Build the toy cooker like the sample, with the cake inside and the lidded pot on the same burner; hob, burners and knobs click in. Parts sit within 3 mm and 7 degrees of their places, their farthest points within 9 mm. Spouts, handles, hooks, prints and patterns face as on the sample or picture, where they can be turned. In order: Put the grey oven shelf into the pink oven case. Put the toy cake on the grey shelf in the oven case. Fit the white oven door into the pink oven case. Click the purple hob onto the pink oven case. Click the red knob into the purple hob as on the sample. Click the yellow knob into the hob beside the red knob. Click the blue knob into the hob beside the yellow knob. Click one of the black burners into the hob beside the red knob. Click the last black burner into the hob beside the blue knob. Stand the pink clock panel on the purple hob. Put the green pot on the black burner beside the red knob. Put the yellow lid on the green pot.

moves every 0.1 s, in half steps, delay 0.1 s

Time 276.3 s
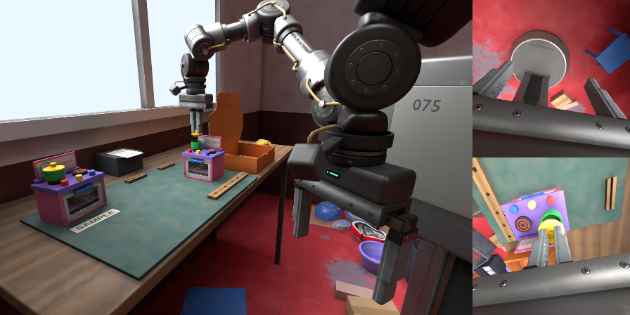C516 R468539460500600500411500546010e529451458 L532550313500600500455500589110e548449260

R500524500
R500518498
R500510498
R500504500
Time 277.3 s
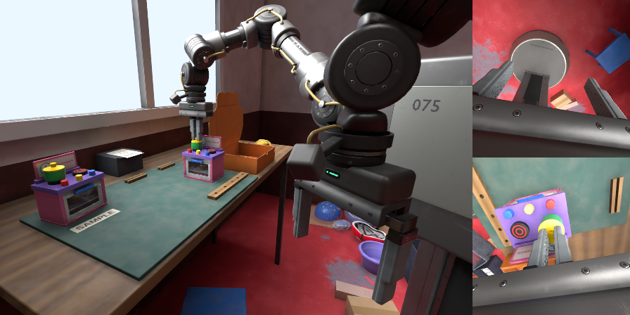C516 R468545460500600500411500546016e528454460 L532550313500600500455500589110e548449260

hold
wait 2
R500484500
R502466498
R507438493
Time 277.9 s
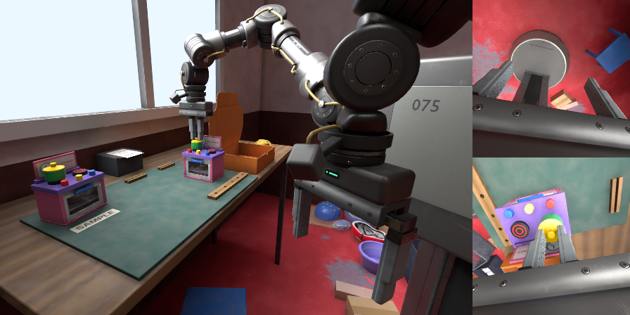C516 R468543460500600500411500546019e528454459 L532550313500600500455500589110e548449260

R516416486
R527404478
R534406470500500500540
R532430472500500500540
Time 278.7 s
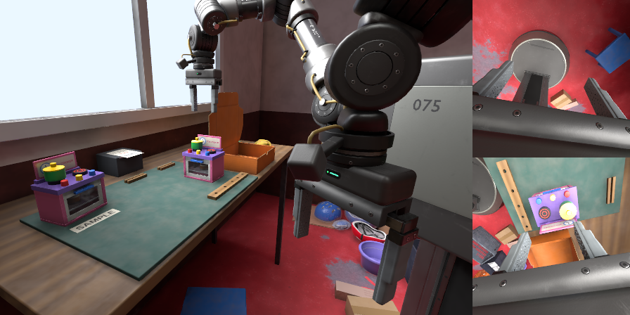C516 R476519453500600500411500546074e540439451 L532550313500600500455500589110e548449260

R500500500500500500529
hold
hold
hold
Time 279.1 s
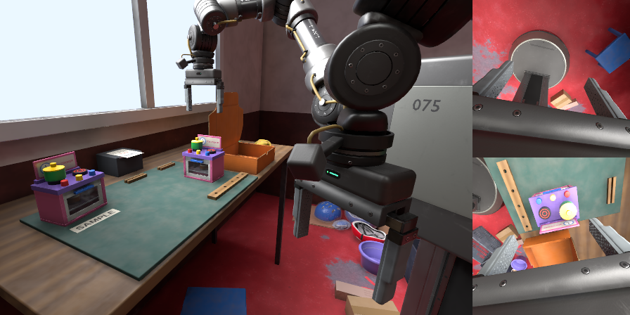C516 R476519453500600500411500546110e539439450 L532550313500600500455500589110e548449260

hold
hold
hold
hold
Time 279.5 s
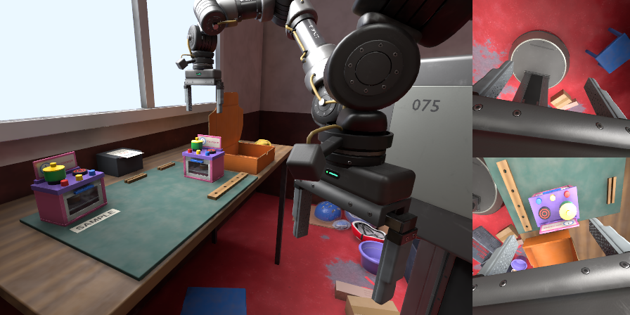C516 R476519454500600500411500546110e539439450 L532550313500600500455500589110e548449260

hold
hold
hold
hold
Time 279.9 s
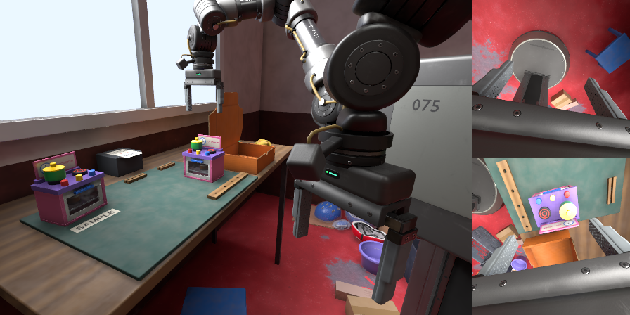C516 R475519454500600500411500546110e539439450 L532550313500600500455500589110e548449260

done
